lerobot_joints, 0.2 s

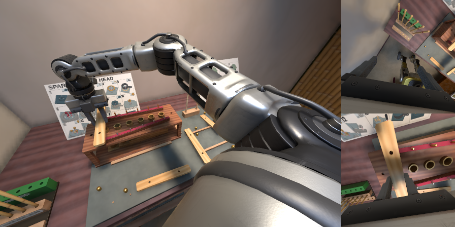R joints 101 19 -106 70 -76 83 71, 536 -100 203, 0 0 -100, -38 -92 0, 33. L joints -14 136 38 95 136 -99 30, 371 291 454, 0 0 -100, 0 -100 0, 110. Torso joints 479. Base. Head -46 40. Camera 99 -61 521, 53 -55 -64, -72 -70 0
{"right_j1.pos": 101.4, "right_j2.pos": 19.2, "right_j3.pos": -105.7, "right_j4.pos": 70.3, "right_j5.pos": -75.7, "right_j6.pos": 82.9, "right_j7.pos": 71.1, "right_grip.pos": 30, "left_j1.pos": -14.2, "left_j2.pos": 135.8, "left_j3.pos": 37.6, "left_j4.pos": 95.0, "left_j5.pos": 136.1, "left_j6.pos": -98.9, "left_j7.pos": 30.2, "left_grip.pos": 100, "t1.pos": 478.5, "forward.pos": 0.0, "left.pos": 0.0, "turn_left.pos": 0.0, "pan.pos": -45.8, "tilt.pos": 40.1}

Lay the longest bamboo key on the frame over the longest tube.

{"right_j1.pos": 100.9, "right_j2.pos": 19.2, "right_j3.pos": -105.9, "right_j4.pos": 70.3, "right_j5.pos": -76.0, "right_j6.pos": 82.4, "right_j7.pos": 71.2, "right_grip.pos": 0, "left_j1.pos": -14.2, "left_j2.pos": 135.8, "left_j3.pos": 37.6, "left_j4.pos": 95.1, "left_j5.pos": 136.0, "left_j6.pos": -98.9, "left_j7.pos": 30.2, "left_grip.pos": 100, "t1.pos": 478.5, "forward.pos": -0.2, "left.pos": -0.1, "turn_left.pos": 0.0, "pan.pos": -45.7, "tilt.pos": 40.1}
